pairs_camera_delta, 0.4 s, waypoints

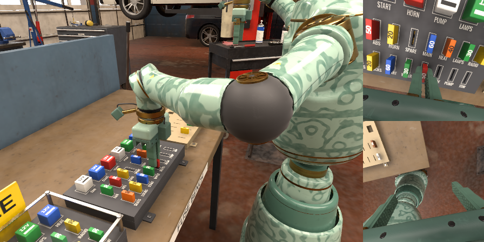R 241 -348 1014, 1 90 43, 36 -41 84, 110. L -72 104 629, 1 90 43, 36 -40 84, 8. Base. Camera 427, -1 -90 -43

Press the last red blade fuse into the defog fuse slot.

R: position x=-1 y=+1 z=+0 | L: position x=+1 y=+7 z=+3 rotation rx=+0.1 ry=+0.0 rz=-0.1 grip=-8 | base forward=+0 left=+0 turn_left=+0.0
